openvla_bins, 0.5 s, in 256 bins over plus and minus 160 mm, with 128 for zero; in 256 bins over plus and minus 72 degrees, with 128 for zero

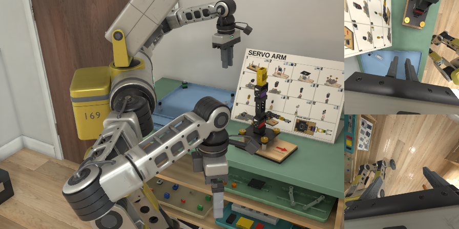R 94 183 991, 6 88 46, 9 46 -88, 110. L 207 -190 1633, 9 90 43, -68 37 -63, 19. Base. Camera 876, -6 -88 -46

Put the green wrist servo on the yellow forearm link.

128 128 128 128 128 128 255 97 127 212 122 111 112 45 128 128 128
